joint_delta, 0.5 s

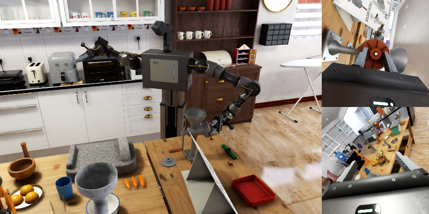R joints 72 112 -35 144 -58 -26 -17, 407 -540 554, 95 -24 -21, -31 -86 -41, 110. L joints 18 76 -103 119 74 9 -42, 383 399 179, 94 -35 0, 0 0 100, 44. Torso joints 808. Base. Camera 1742 550 926, -86 -31 -41, -33 94 -1

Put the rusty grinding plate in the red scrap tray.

L501502500505496496496456 B500500500
